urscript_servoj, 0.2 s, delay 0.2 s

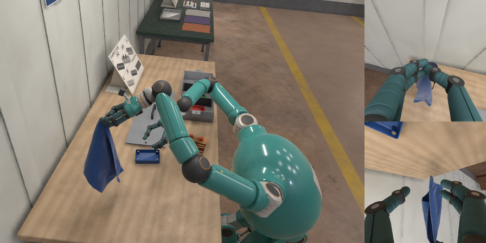R joints 118 87 -68 127 78 -45 -53, 551 -96 183, 60 56 -57, -69 73 0, 59, tips 0 -39 145, 12 37 146, -12 38 147. L joints 149 46 -69 68 -120 92 -31, 697 95 426, 84 15 -53, 18 -98 0, 0, tips 0 5 144, 12 -3 147, -12 -5 146. Torso joints 337. Base. Camera 440 984 1087, -2 -81 -58, -100 -4 8
servoj([2.0532, 1.5219, -1.1824, 2.2205, 1.3628, -0.7783, -0.9206]) # right
rq_move(135) # right
set_thumb([0.000, -0.039, 0.145]) # right
set_index([0.012, 0.037, 0.146]) # right
set_middle([-0.012, 0.038, 0.147]) # right
servoj([2.5995, 0.7992, -1.2090, 1.1894, -2.1029, 1.6106, -0.5497]) # left
rq_move(255) # left
set_thumb([0.000, 0.005, 0.144]) # left
set_index([0.012, -0.003, 0.147]) # left
set_middle([-0.012, -0.005, 0.146]) # left
set_torso([0.337])
set_base([0.000, 0.000, 0.0000])

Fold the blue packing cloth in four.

servoj([2.0540, 1.5217, -1.1820, 2.2192, 1.3644, -0.7797, -0.9211]) # right
rq_move(134) # right
set_index([0.012, 0.038, 0.146]) # right
set_middle([-0.012, 0.037, 0.147]) # right
servoj([2.5999, 0.7972, -1.2096, 1.1867, -2.1032, 1.6105, -0.5495]) # left
set_thumb([0.000, -0.022, 0.127]) # left
set_index([0.012, 0.022, 0.133]) # left
set_middle([-0.012, 0.017, 0.134]) # left
set_base([0.000, 0.000, 0.0004])
